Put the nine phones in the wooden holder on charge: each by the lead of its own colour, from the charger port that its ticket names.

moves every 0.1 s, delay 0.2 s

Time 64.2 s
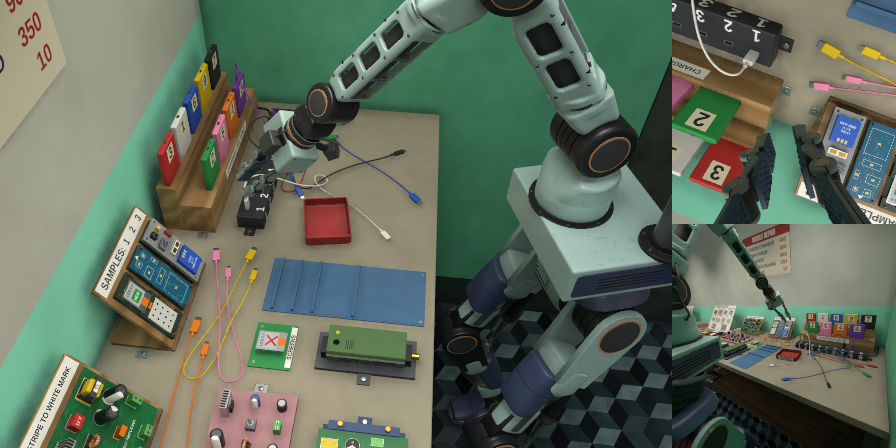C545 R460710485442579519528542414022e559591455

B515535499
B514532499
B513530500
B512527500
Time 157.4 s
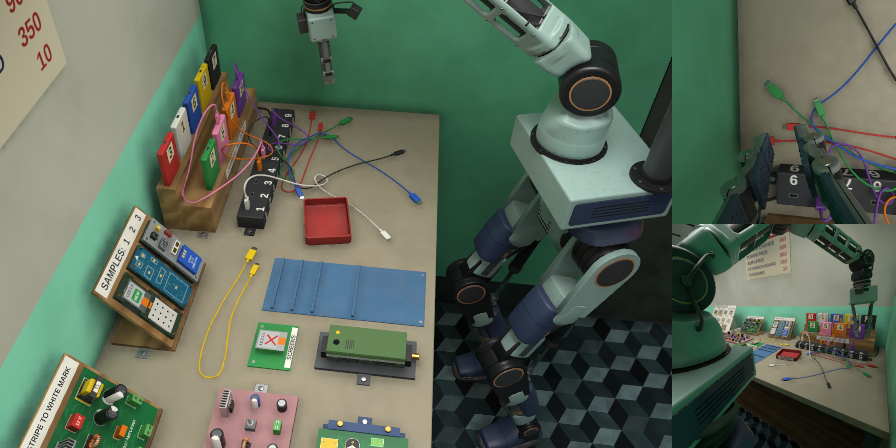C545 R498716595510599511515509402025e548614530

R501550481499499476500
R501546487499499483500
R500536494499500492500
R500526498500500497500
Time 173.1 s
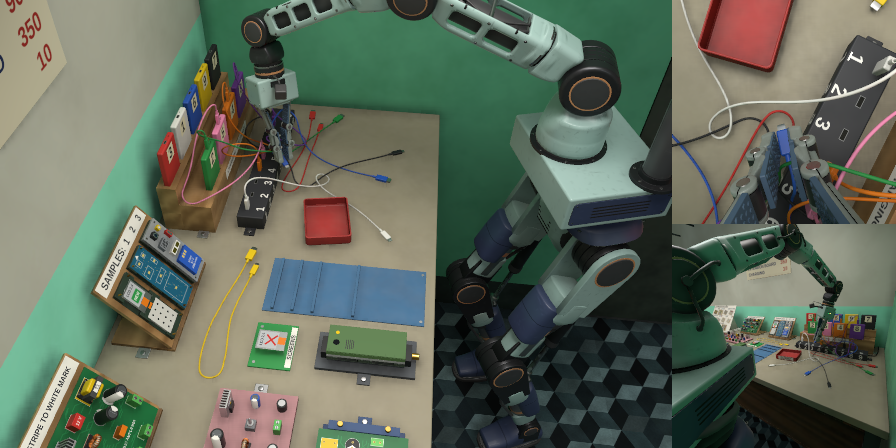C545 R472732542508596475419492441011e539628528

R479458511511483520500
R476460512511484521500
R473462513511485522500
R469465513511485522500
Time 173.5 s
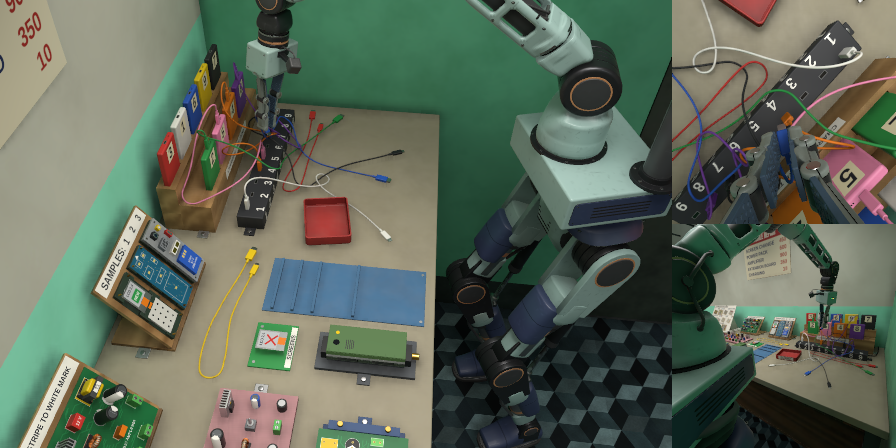C545 R464713547483598490441482421011e550610524

R466467514512486522500
R463471513512488522500
R461474512512489521500
R459480511513490520500
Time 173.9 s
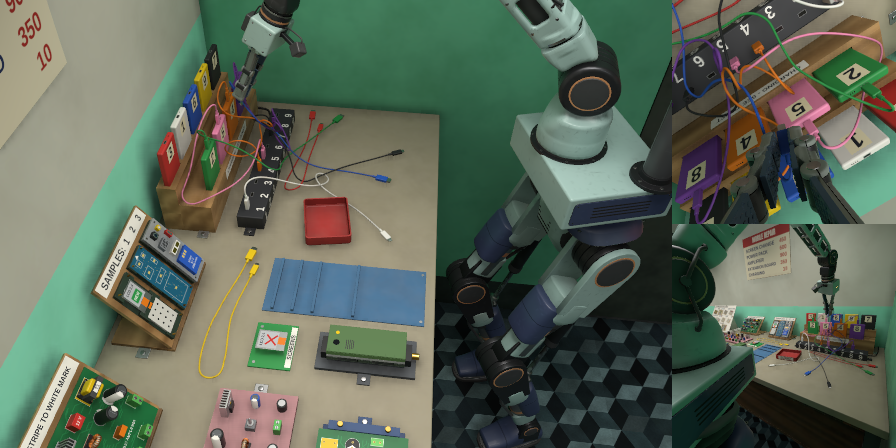C545 R451698553454589499467482408011e559601525

R459486510513492519500
R466500507511494515500
R474511505508496511500
R484518503504498506500
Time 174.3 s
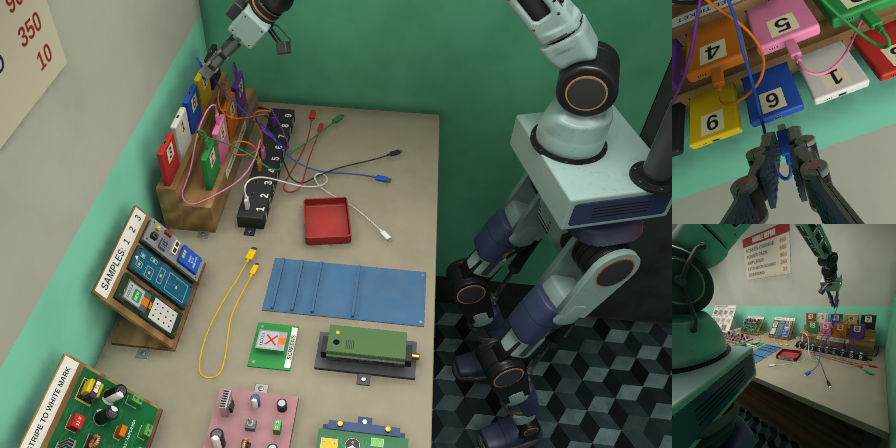C545 R436689557432574505483491402011e559602531

R492519501501499503500
R497513500
hold
hold
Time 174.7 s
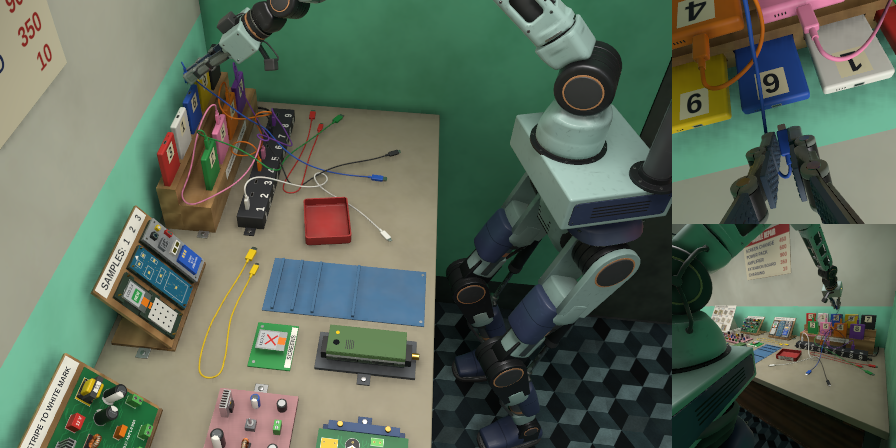C545 R426694560423563509489500401011e555609538

hold
hold
hold
hold
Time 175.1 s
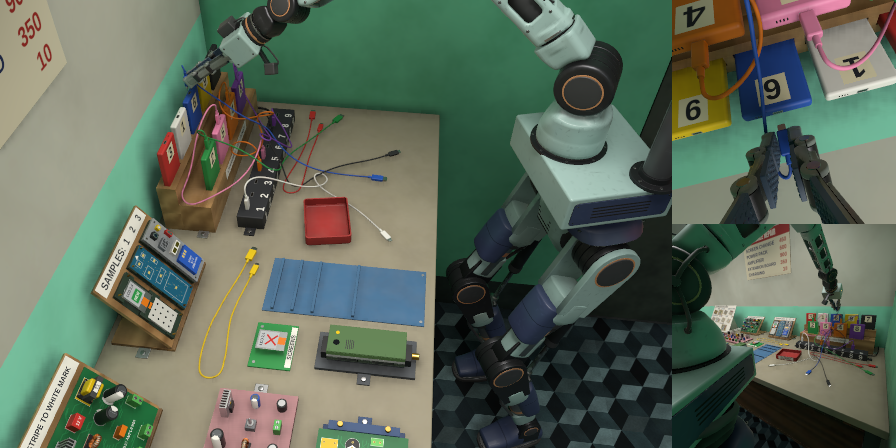C545 R426696560422563508489500401011e555609539

hold
hold
R501504500500501500500
R503507500
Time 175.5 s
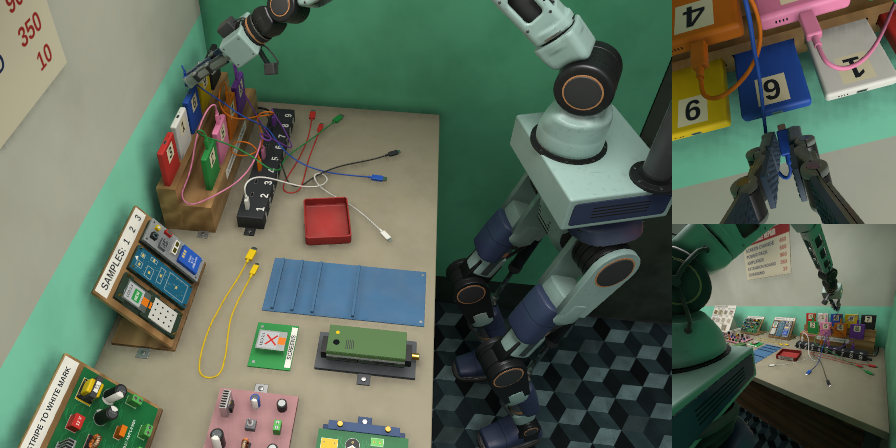C545 R426696560423563508489499401011e555609539

R502507500
R501505501
R500505500
R500504500
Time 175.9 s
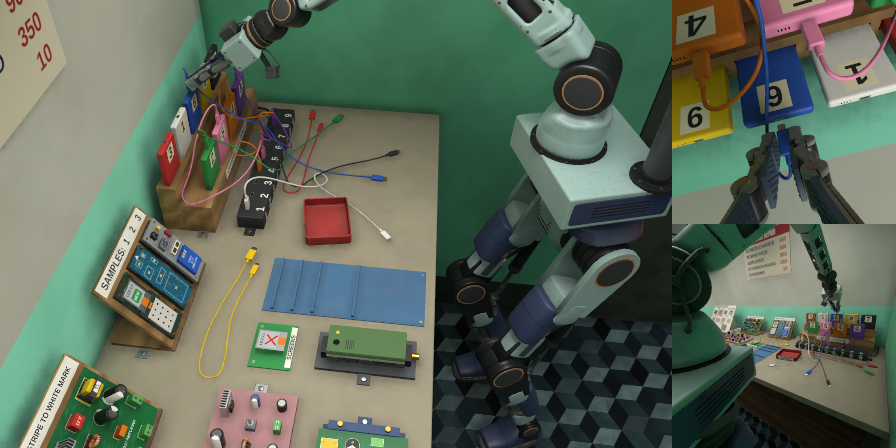C545 R426698560423563509488500401011e555610539

R500505500
R501508500
R501511500
R501514500
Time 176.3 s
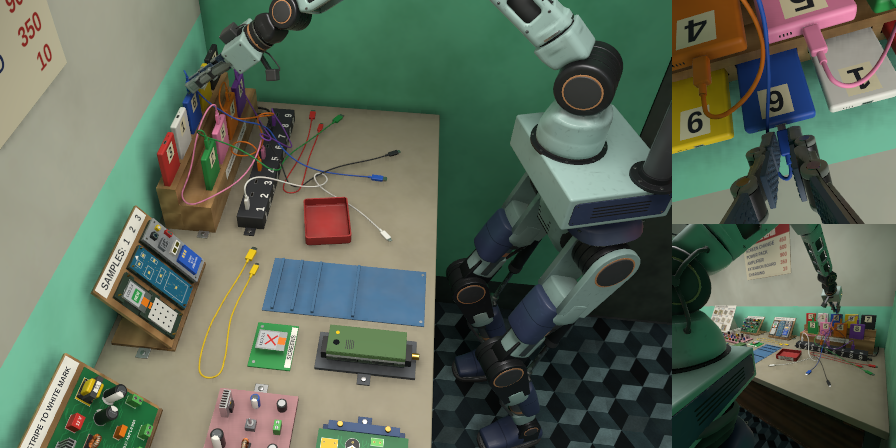C545 R426700560422562509488499401011e555611540

R501515500
R501515500
R502516500
R501517500
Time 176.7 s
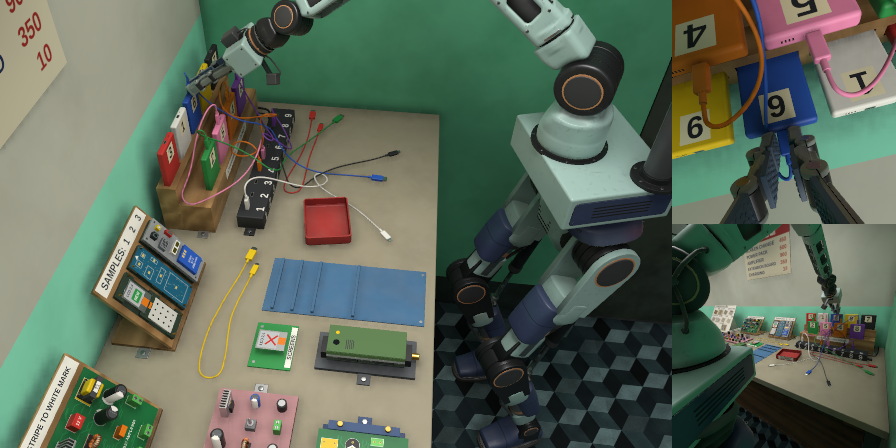C545 R426701560421561510488500401011e554612542

hold
hold
R501513500
R501508500
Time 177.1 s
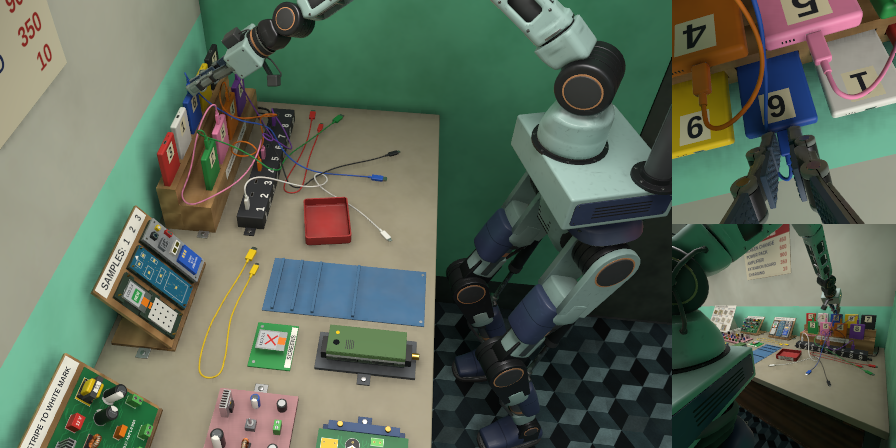C545 R427701560420560510488500401011e555612543

R500505500
R500502500
R500501500
R500500500
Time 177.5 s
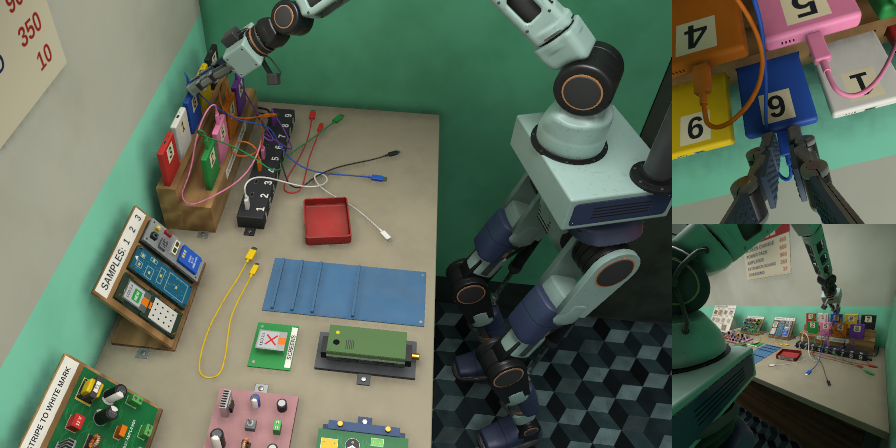C545 R427701560422561509488500401011e555612542

hold
hold
R500500500500500500510
hold
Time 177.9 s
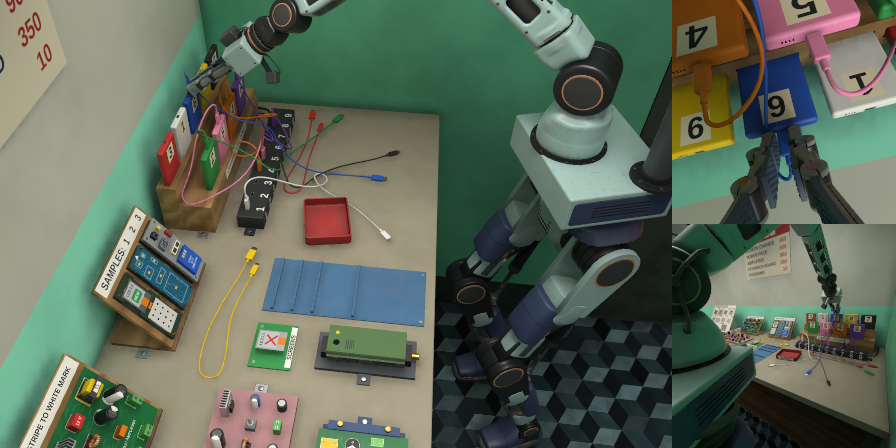C545 R427701560423563509488500401011e554611541

hold
hold
R505496500
R513488499499500499500
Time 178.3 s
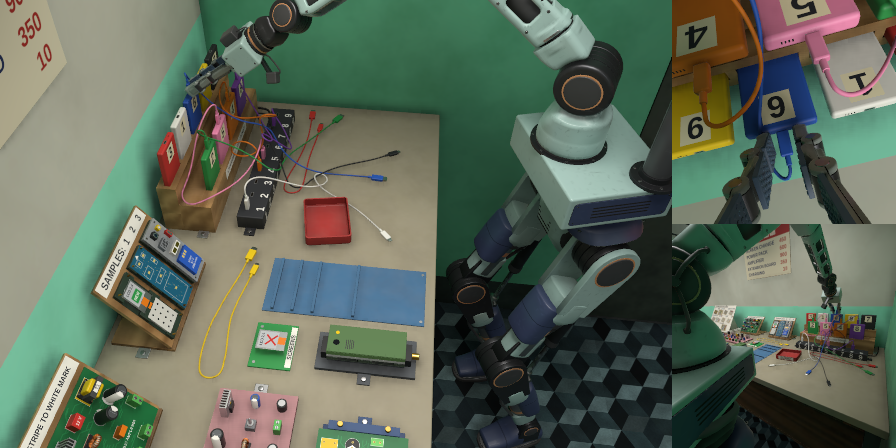C545 R427701559422563509488500401022e554611541

R525483498498500494500
R538484497498500488500
R549495497496500481500
R558509499494501474500
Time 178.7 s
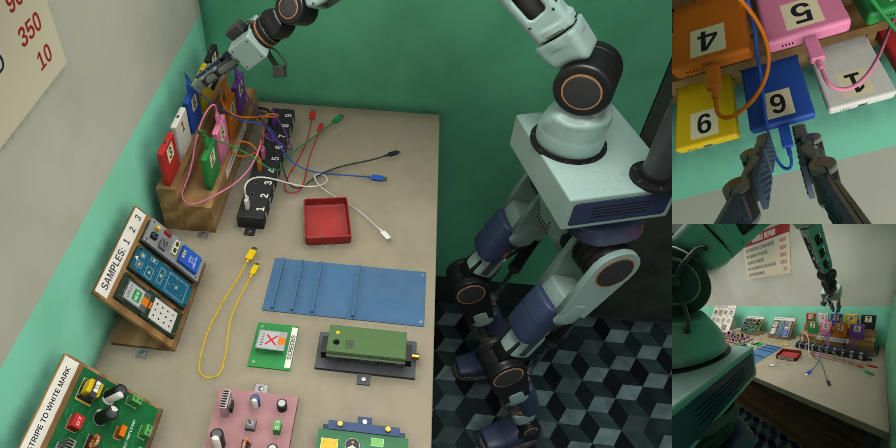C545 R432697559425565508488499401022e559606539

R561520499494501470504
R562526497493501468500
R561529496493501468504
R561532494493501467500
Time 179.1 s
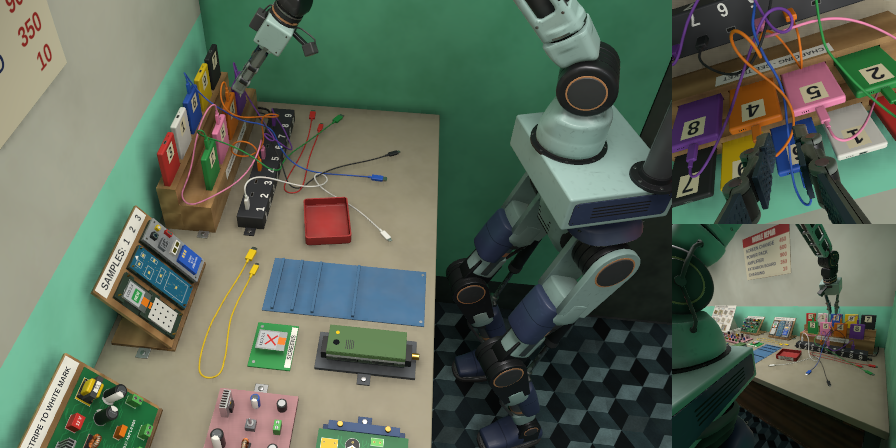C545 R452698558446584503487496401022e563598529

R559533491494501468500
R558533489495501469500
R558533489496501470503
R558534489497500470500
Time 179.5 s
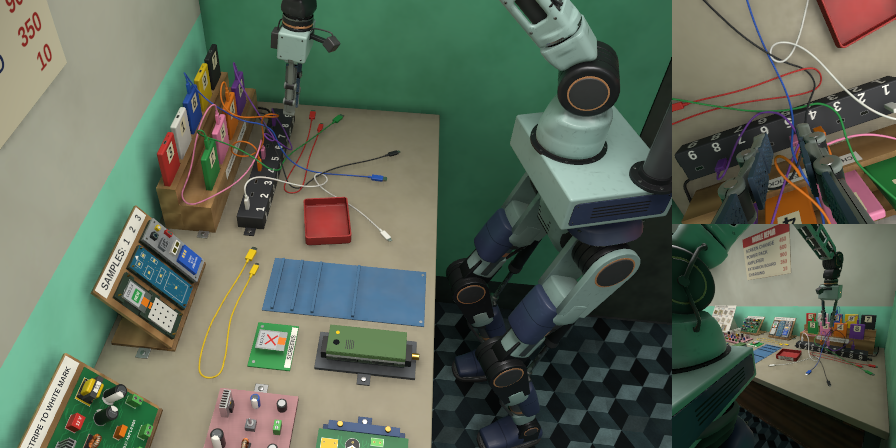C545 R482712555494600493482492402027e557603528

R556534488498499472500
R555536488499498474500
R550538490500498476500
R542539492500499480500
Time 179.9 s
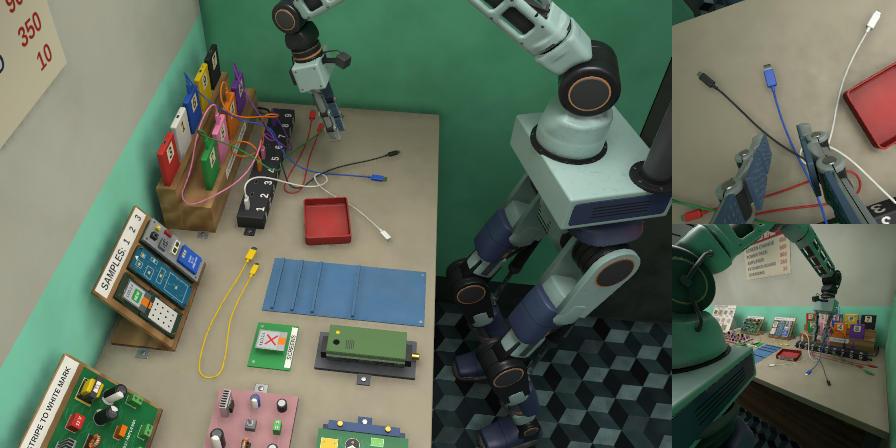C545 R506726550535593488479495402030e548613528

R529536494499499485500
R515530497499499492500
R504520499500500497500
R501509500
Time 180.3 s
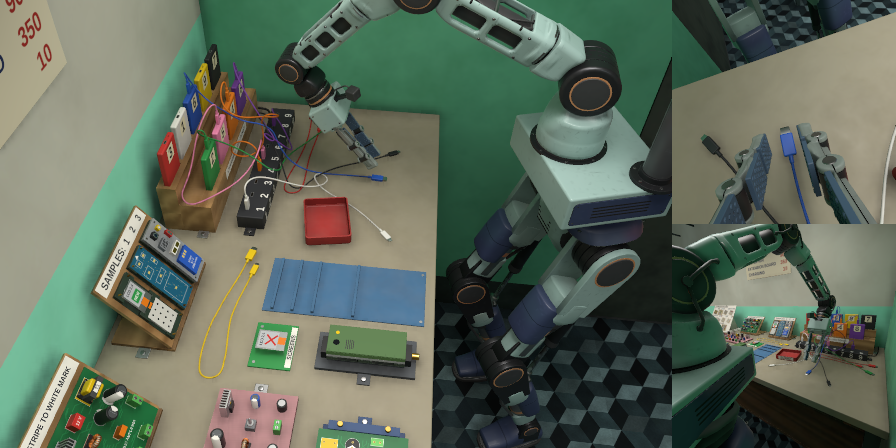C545 R524743546561578488481500402030e539628527

hold
hold
hold
R499501501500500500496
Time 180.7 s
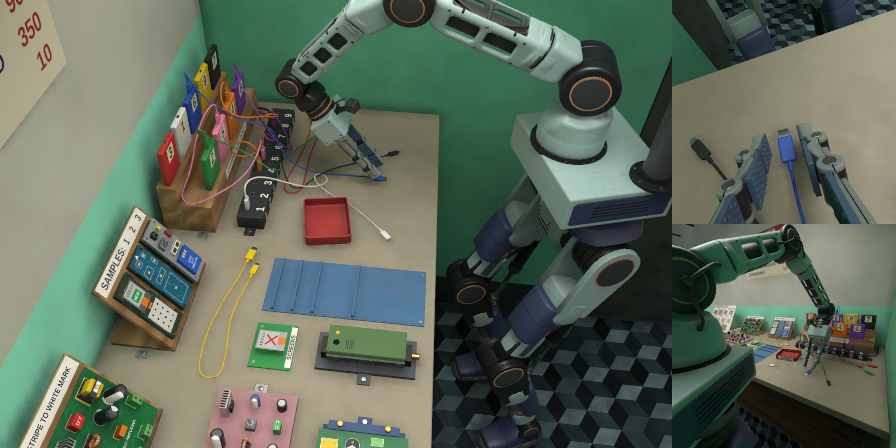C545 R525748545563576488481500402030e537633527

R499503501
R500505501500501501500
R500506501
R501506501
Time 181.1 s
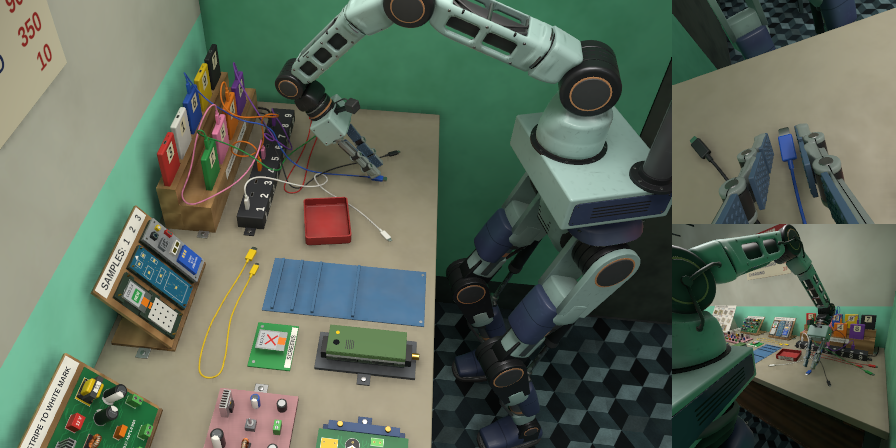C545 R525748546563576488481500402026e537633527

R500506500
R500506500
R500506500
R500506500
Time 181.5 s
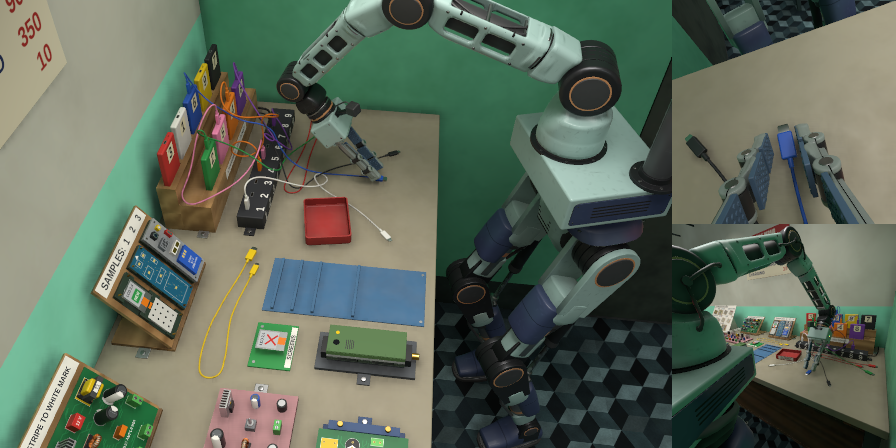C545 R525751546563577487480500402026e537635528

R500506500
R500506500
R500500500
hold
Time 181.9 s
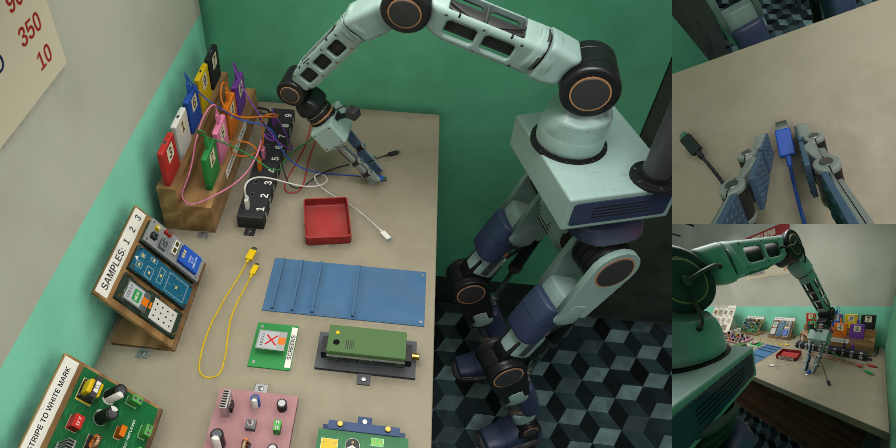C545 R525753546563577487480500402026e536636528

hold
hold
hold
hold
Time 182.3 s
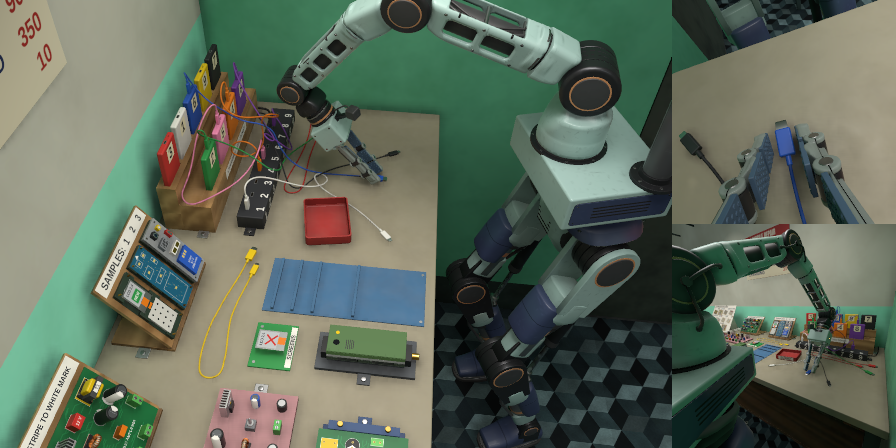C545 R525753546562577487480500402026e536636528

R500501500
R500502500500500499474
hold
hold
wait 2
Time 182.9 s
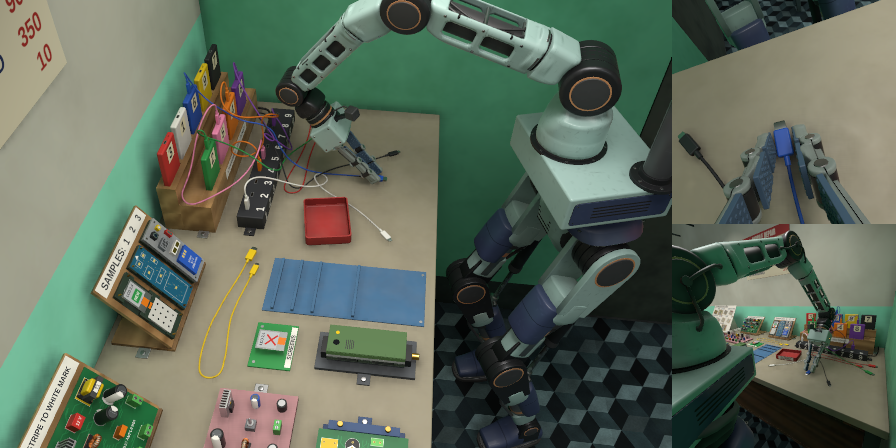C545 R525753546563576487480500402020e536637528

hold
hold
R500496501
R500490501
R500482500
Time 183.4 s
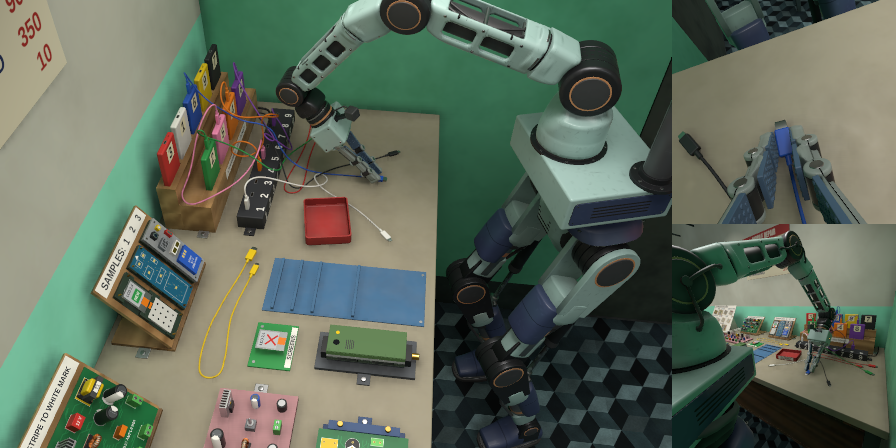C545 R525753546563576487480500402015e536637528

R500479500
R500486500
R500495500
hold
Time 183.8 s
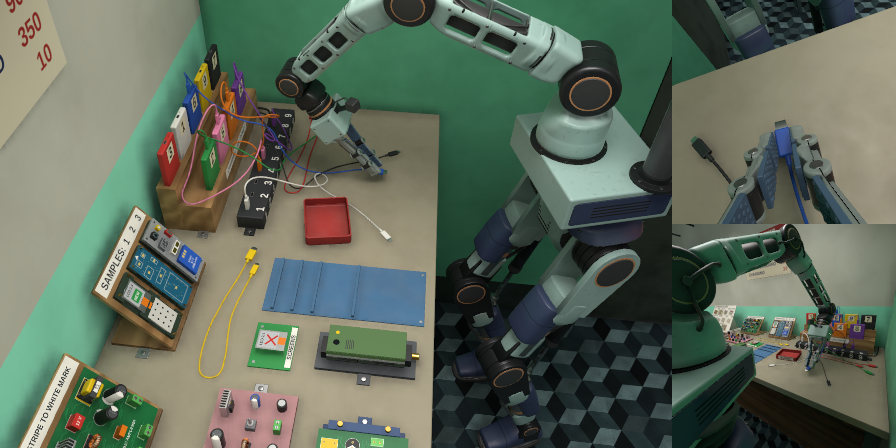C545 R525747546563577487480500402015e537632528

hold
R500489500500500502500
R498478501501500505500
R493475505505501511500
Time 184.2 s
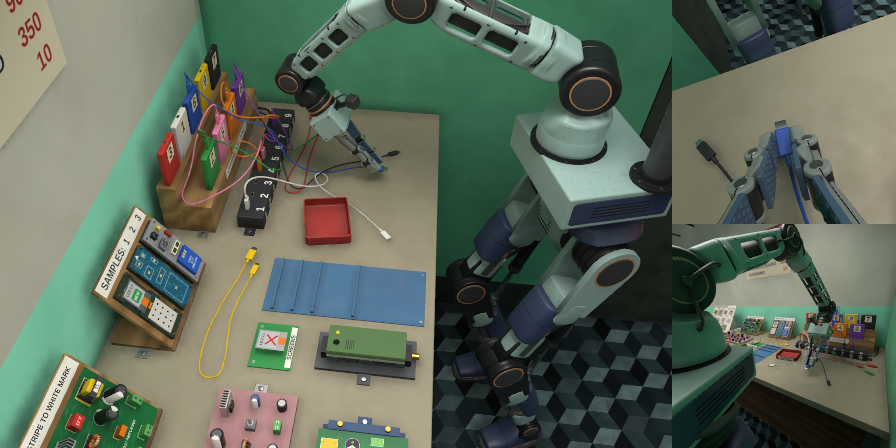C545 R525745546563576487480500402015e538631528

R489480508508502516500
R483486511511502521500
R479491513513501525500
R477496513513499527500
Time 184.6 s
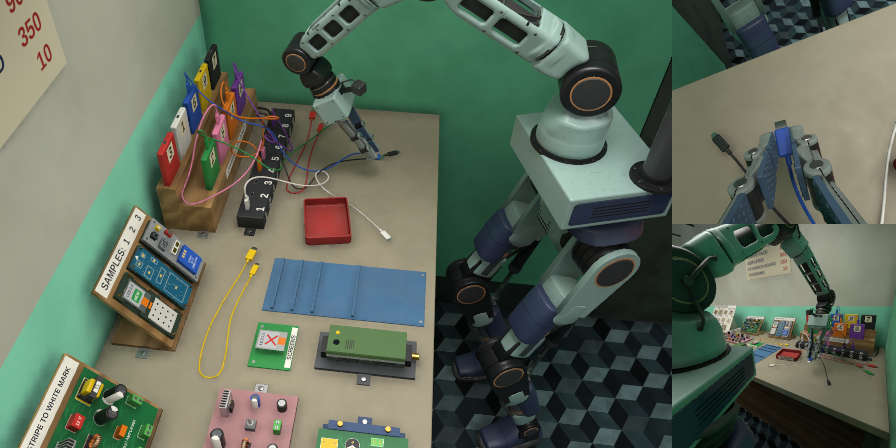C545 R522737548551586492478503402015e545617525

R477500511511496528500
R477502511511494528500
R476503510511493529500
R473502509509492530500
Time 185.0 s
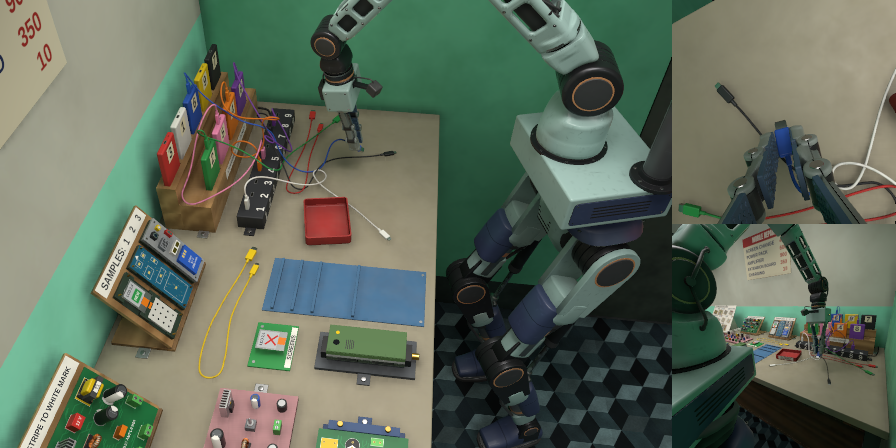C545 R513735553515599509476512404015e556602519

R470501509507492529500
R465499511504492529500
R458496512500492529500
R453494513496492528500
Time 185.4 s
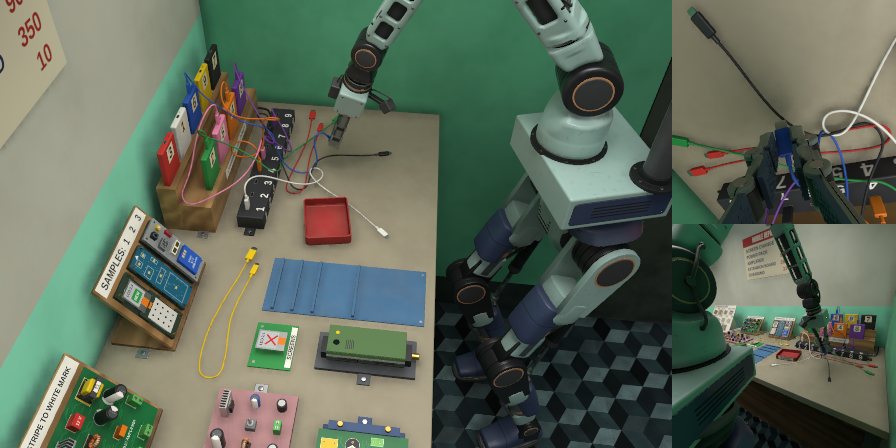C545 R504736557476595521480517403015e563596519

R450494512493493526500
R450499509493495522500
R454506507495496516500
R464511504497498509500
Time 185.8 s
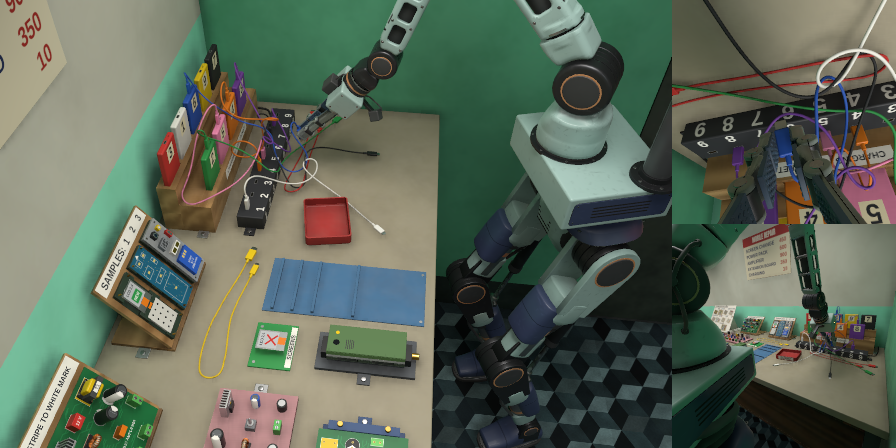C545 R483734563435575515485507401015e565602543

R476512502499499504500
R487508500
R495503500
hold
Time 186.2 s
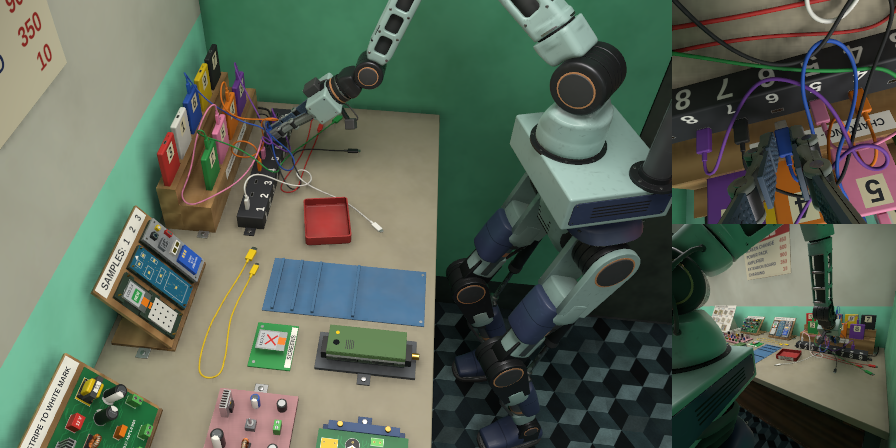C545 R468737565424564509488500401015e561614555

hold
R500503502499500500500
R499506504498501500500
R499507503
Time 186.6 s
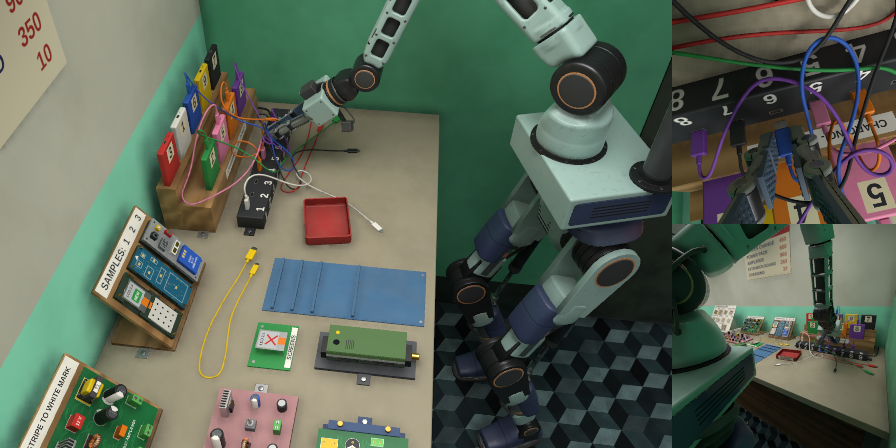C545 R466738565424564509489500401015e560615555

R499506501
R500504500
R500504500
R501505500
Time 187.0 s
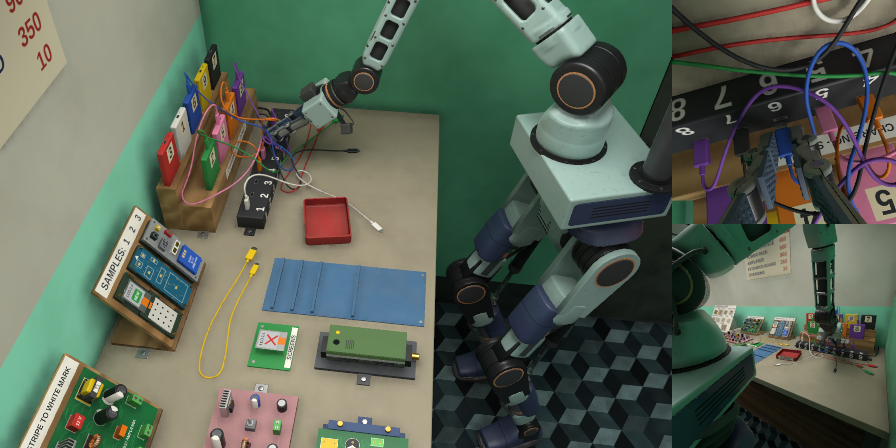C545 R466740566424564509488499401015e559617557

R501507500
R501511500
R501514500
R501515500
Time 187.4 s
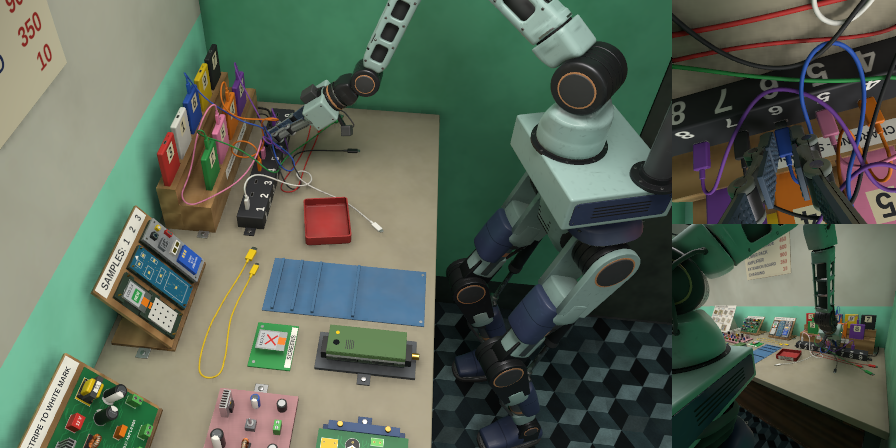C545 R466741566423563509488499401015e559618557

R502517500
R502517500
R503514501
hold
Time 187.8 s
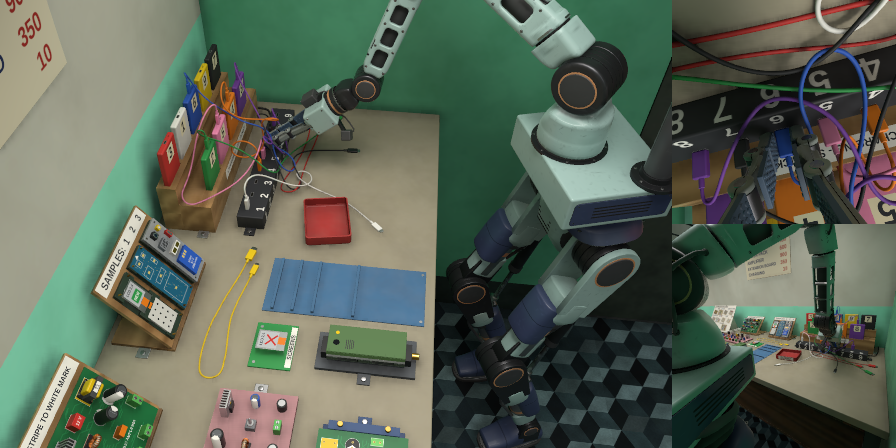C545 R466743566422562509488499401015e557621558

hold
R502510501
R502506501
R501503501
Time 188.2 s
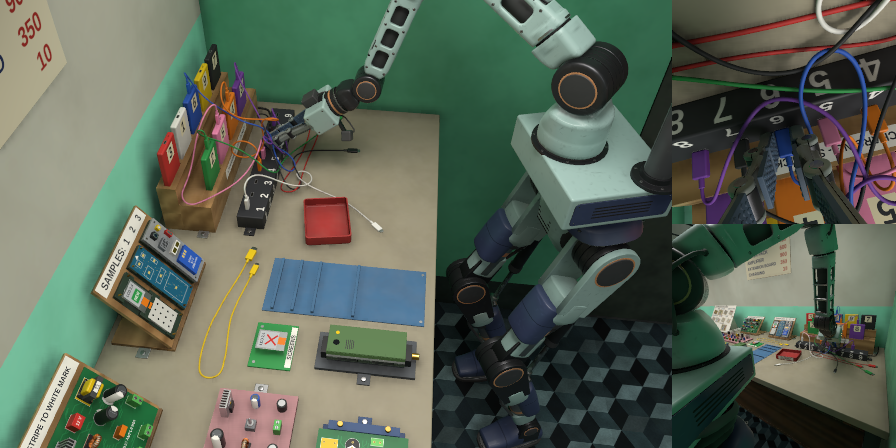C545 R466743566421561509488499401015e557621558

R501500501
R501498501
hold
R501498501
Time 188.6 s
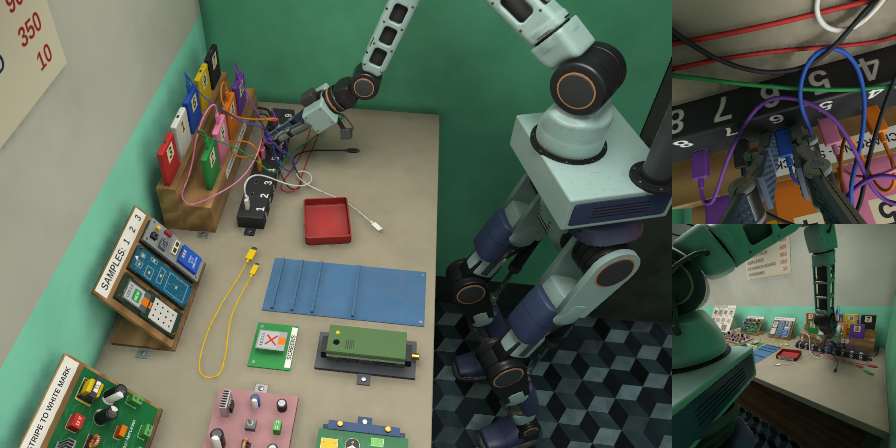C545 R466743566423564509488499401015e558620557

hold
hold
R500500500
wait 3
R500500500500500500510
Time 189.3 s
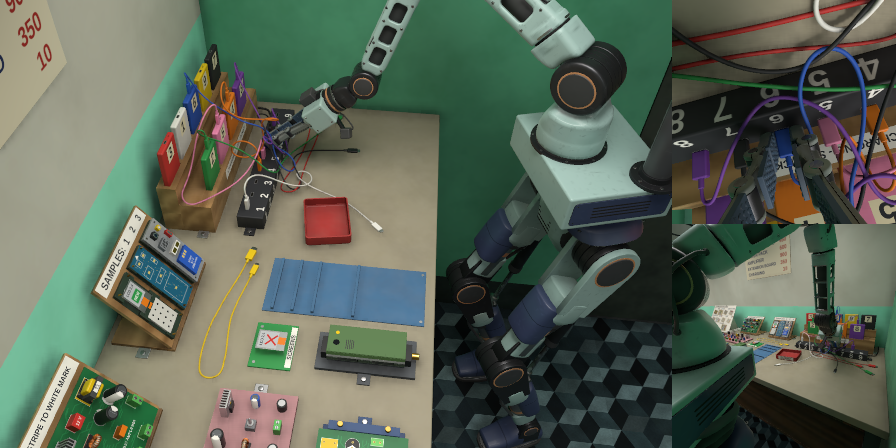C545 R466743566424564509488499401015e558620557

hold
hold
hold
R504496500
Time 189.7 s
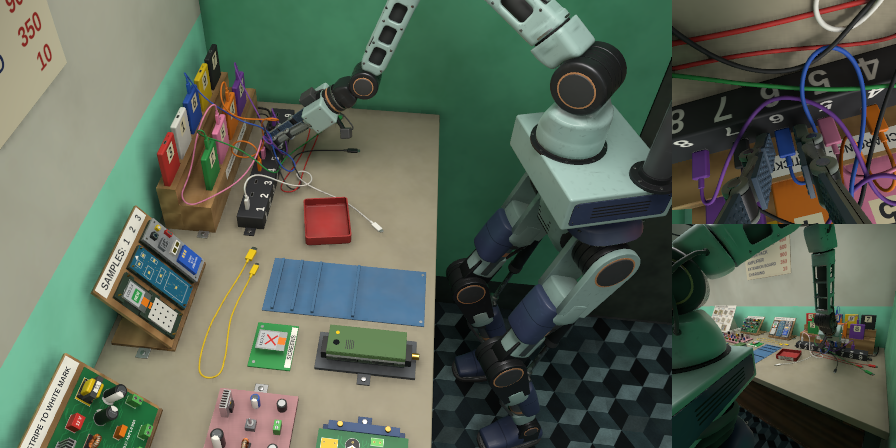C545 R466743566424564509488499401025e558620557

R512488499499500499500
R520481495497501496500
R529478487495503491500
R535481477493506484500
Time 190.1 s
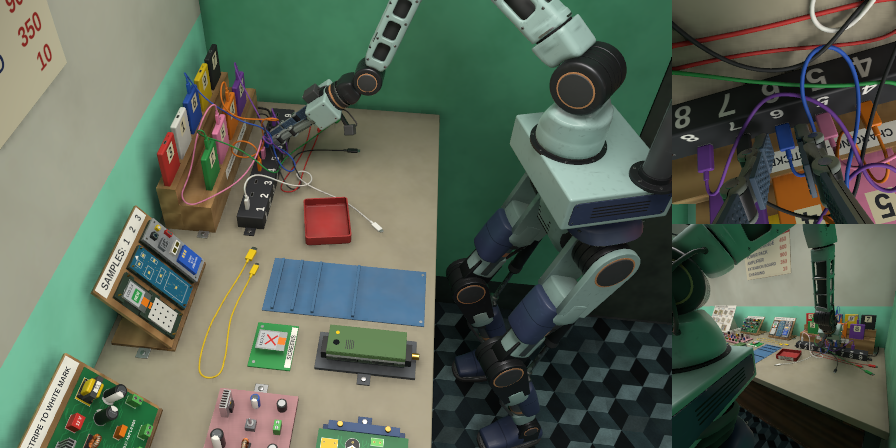C545 R469740565424565508487498401025e560617557

R538490465491510477500
R539498457489513473500
R539503453487514472500
R540504455484514472500
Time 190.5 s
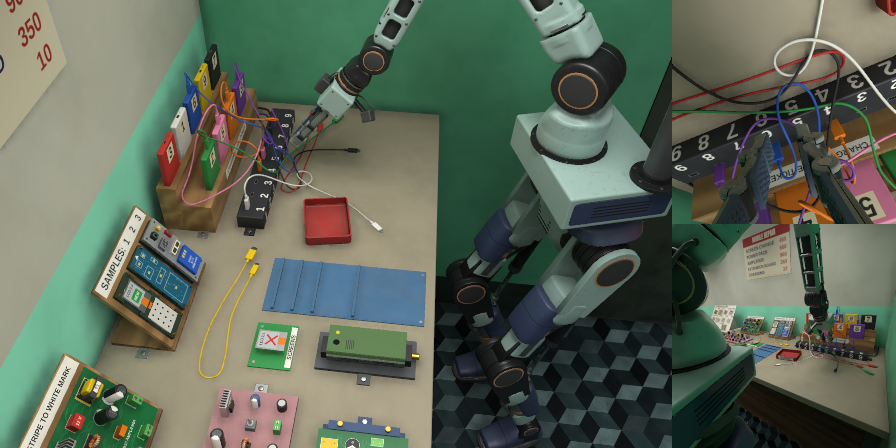C545 R482734556440580507478492403025e567602546

R540505458480514473500
R538504462478514475500
R536504465477513476500
R533504466477512475500
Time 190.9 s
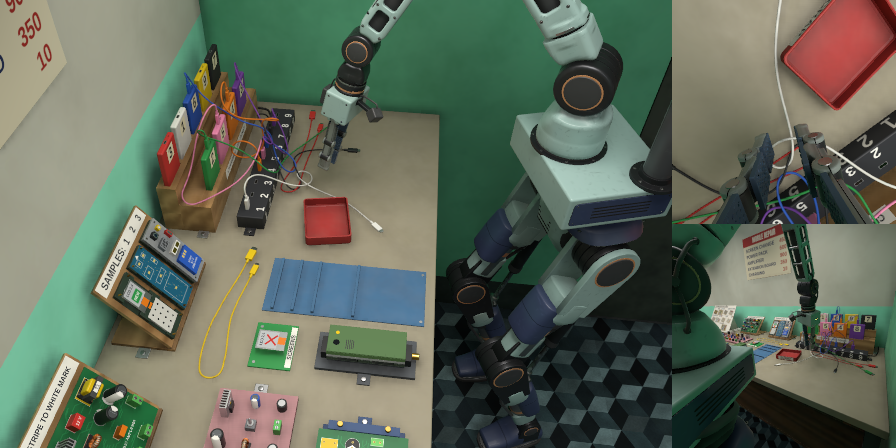C545 R499735537476597494454484413025e567596534

R530504467479512474500
R528505467481511472500
R526508468484509472500
R522511471486508473500
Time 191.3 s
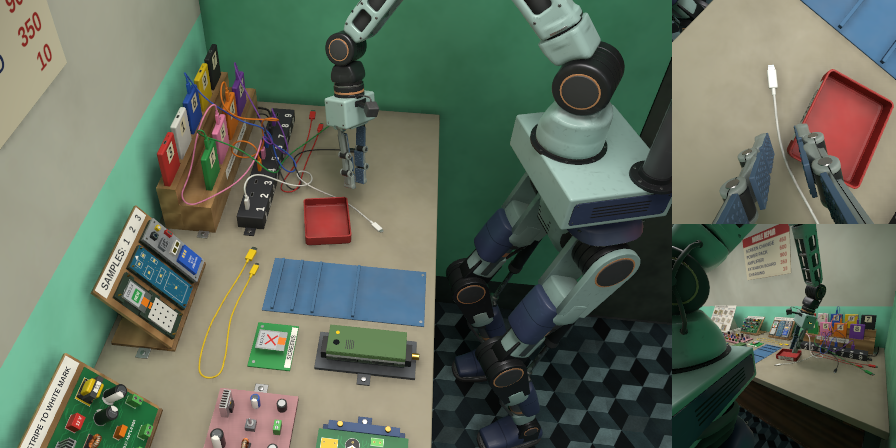C545 R515736520511592461429480432025e563603541

R517515476490506477500
R511519484493504484500
R506522492496502491500
R502519498
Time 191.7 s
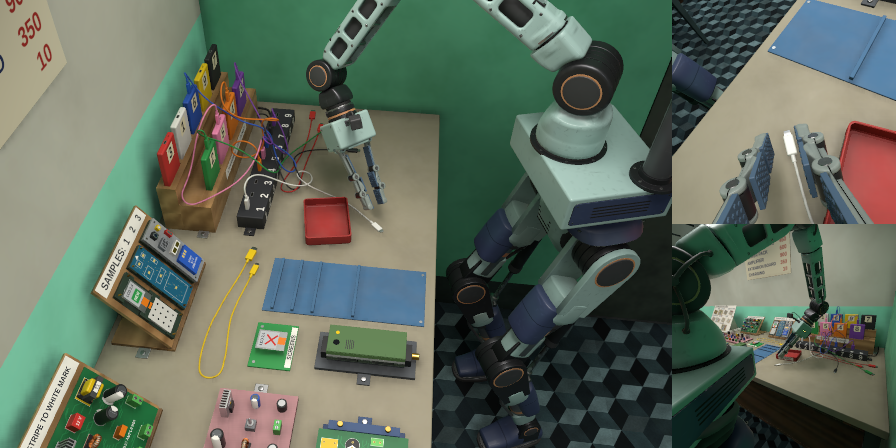C545 R523740510535575444419495442025e551618545

R501510499500500499500
hold
R500500500
hold
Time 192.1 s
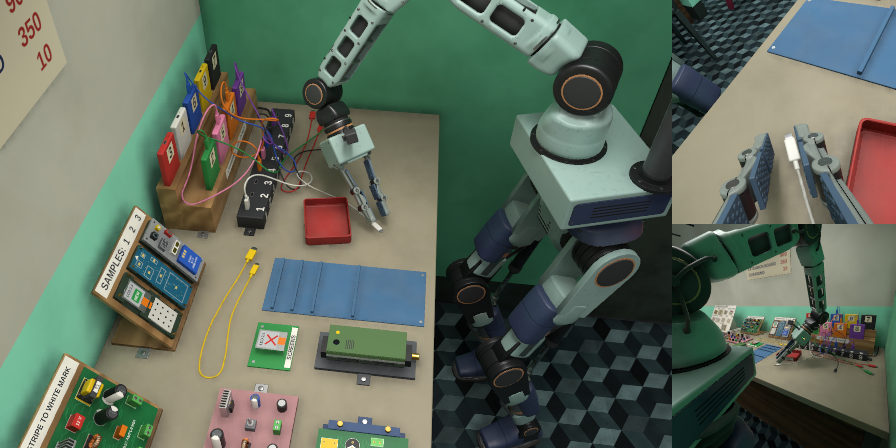C545 R524748507541570441417500444025e546627546

R499501500
R498503499500498501500
R498504499500497501500
R497505499500497501500
R498505500e498505501
